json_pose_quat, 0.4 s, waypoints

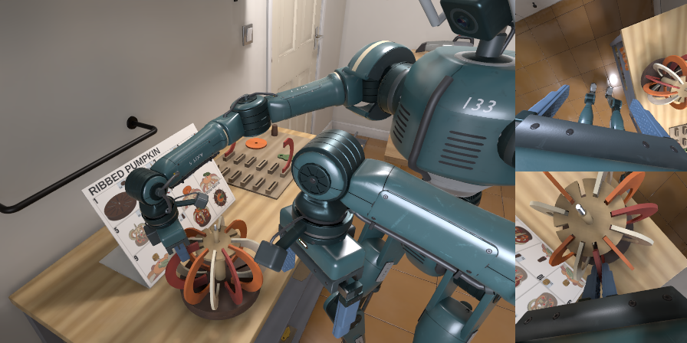R 576 -215 155, -21 -1 -98, 0 100 -1, 6. L 477 110 327, 0 0 -100, 0 -100 0, 110. Base. Camera 686 334 719, -41 -73 -54, -87 49 -1
{"right": {"position": [0.576, -0.215, 0.155], "rotation": [0.105, -0.002, -0.994, 0.004], "gripper": 0.006}, "left": {"position": [0.477, 0.110, 0.327], "rotation": [0.000, 1.000, 0.000, 0.000], "gripper": 0.110}, "base": [0.000, 0.000, 0.000]}

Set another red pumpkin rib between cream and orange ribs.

{"right": {"position": [0.570, -0.216, 0.150], "rotation": [0.082, -0.002, -0.997, 0.005], "gripper": 0.000}, "left": {"position": [0.477, 0.109, 0.327]}}
